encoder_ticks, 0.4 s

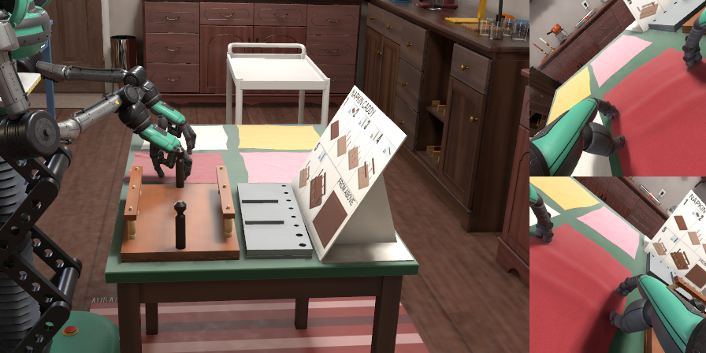R joints 16 10 -60 97 -14 -79 67, 356 52 779, -2 4 -100, 100 -8 -3, 43, tips 14 37 124, 21 94 126, 4 95 125, -10 38 59, -21 37 55. L joints -15 30 -7 113 20 -56 16, 371 254 779, -3 -4 -100, -100 7 3, 44, tips 12 -37 124, 21 -98 126, 4 -95 125, -10 -38 58, -21 -37 55. Torso joints 324. Base. Camera 385 -1682 1406, 12 93 -34, 99 -12 3
2229,2158,1366,3156,1883,1145,2811,43,14,37,124,21,94,126,4,95,125,-10,38,59,-21,37,55,1877,2393,1974,3336,2273,1415,2228,44,12,-37,124,21,-98,126,4,-95,125,-10,-38,58,-21,-37,55,324,0,0,2048

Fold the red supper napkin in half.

2228,2158,1366,3153,1882,1148,2812,43,13,37,124,21,94,126,4,95,125,-10,38,59,-21,37,55,1875,2392,1974,3332,2274,1426,2227,41,12,-37,124,21,-91,126,4,-94,125,-10,-38,59,-20,-37,55,324,0,0,2048
